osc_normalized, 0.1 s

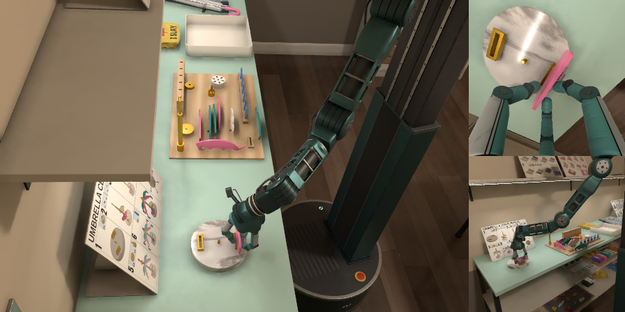R 549 245 70, 7 -3 -100, -97 24 -7, 25, tips 0 -21 153, 18 10 152, -18 10 152. Base. Camera 881 903 1183, -27 -64 -72, -94 32 7

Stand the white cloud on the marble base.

[0.000, 0.000, 0.025, 0.000, 0.000, 0.000, 0.67, 0.000, 0.011, -0.001, 0.000, 0.000, 0.000, 0.006, -0.002, 0.004, 0.000, 0.000, 0.000]
